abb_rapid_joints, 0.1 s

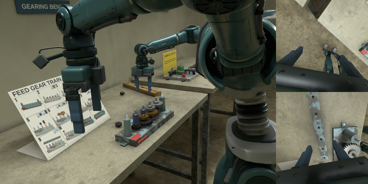R joints 90 60 -100 99 -91 80 -43, 465 -314 139, 0 0 -100, -99 13 0, 60. L joints -11 118 14 114 -65 80 -141, 370 380 291, 0 0 -100, 19 -98 0, 110. Torso joints 486. Base. Camera 97 792 492, 32 -90 -30, -94 -32 -6
T_ROB_R: MoveAbsJ [90.5,59.6,-100.5,98.9,-91.5,80.0,-43.2], vmax, fine, tool0;
T_ROB_R: g_MoveTo 60.4;
T_ROB_L: MoveAbsJ [-11.4,117.6,13.5,113.8,-64.9,80.1,-141.1], vmax, fine, tool0;
T_ROB_L: g_MoveTo 110.0;
Set_torso [486.1];
Set_base [0.0,0.0,0.0];

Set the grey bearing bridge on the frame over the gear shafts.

T_ROB_R: MoveAbsJ [86.9,58.1,-101.2,95.3,-93.0,76.4,-41.2], vmax, fine, tool0;
T_ROB_L: MoveAbsJ [-11.6,117.7,13.6,113.7,-64.8,80.0,-141.1], vmax, fine, tool0;
Set_base [0.0,-0.1,0.0];
